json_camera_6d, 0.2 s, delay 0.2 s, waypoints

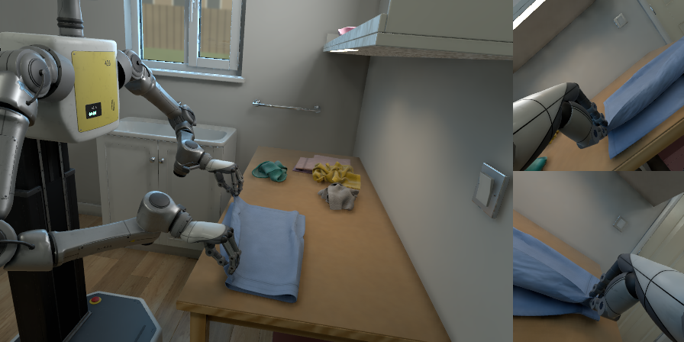R -60 233 868, 42 88 23, 88 -34 -33, 0, tips 16 35 133, 24 50 134, 4 50 135, -11 52 132. L -74 77 1280, 43 87 23, -88 34 33, 0, tips 16 -37 133, 24 -50 134, 8 -50 135, -11 -52 132. Base. Camera 1363, 8 -94 -33
{"right": {"position": [-0.060, 0.233, 0.868], "rotation": [0.213, -0.348, 0.913, 0.881, -0.337, -0.333], "gripper": 0.000, "thumb": [0.016, 0.035, 0.133], "index": [0.024, 0.050, 0.134], "middle": [0.004, 0.050, 0.135], "ring": [-0.011, 0.052, 0.132]}, "left": {"position": [-0.074, 0.077, 1.280], "rotation": [-0.213, 0.346, -0.914, -0.879, 0.340, 0.333], "gripper": 0.000, "thumb": [0.016, -0.037, 0.133], "index": [0.024, -0.050, 0.134], "middle": [0.008, -0.050, 0.135], "ring": [-0.011, -0.052, 0.132]}, "base": [0.000, 0.000, 0.000]}

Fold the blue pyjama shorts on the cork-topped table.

{"right": {"position": [-0.060, 0.233, 0.867], "rotation": [0.212, -0.352, 0.912, 0.864, -0.368, -0.343], "gripper": 0.000, "thumb": [0.019, 0.066, 0.121], "index": [0.020, 0.034, 0.126], "middle": [0.005, 0.041, 0.130], "ring": [-0.011, 0.052, 0.132]}, "left": {"position": [-0.076, 0.077, 1.281], "rotation": [-0.212, 0.349, -0.913, -0.863, 0.371, 0.342], "gripper": 0.000, "thumb": [0.019, -0.068, 0.120], "index": [0.019, -0.033, 0.126], "middle": [0.006, -0.041, 0.130], "ring": [-0.011, -0.052, 0.132]}, "base": [0.000, 0.000, 0.000]}
